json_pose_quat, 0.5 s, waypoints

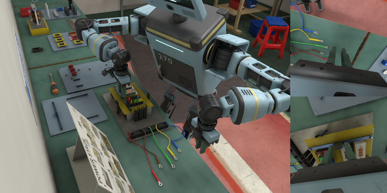R 339 -142 95, 0 0 -100, -34 -94 0, 36. L 403 390 142, 1 0 -100, 32 95 0, 17. Base. Camera 1060 684 911, -59 -54 -61, -69 72 3
{"right": {"position": [0.339, -0.142, 0.095], "rotation": [0.002, -0.985, 0.171, 0.001], "gripper": 0.036}, "left": {"position": [0.403, 0.390, 0.142], "rotation": [0.003, 0.163, 0.987, 0.001], "gripper": 0.017}, "base": [0.000, 0.000, 0.000]}

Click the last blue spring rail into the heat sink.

{"right": {"position": [0.390, -0.164, 0.120]}, "left": {"position": [0.403, 0.390, 0.143]}}
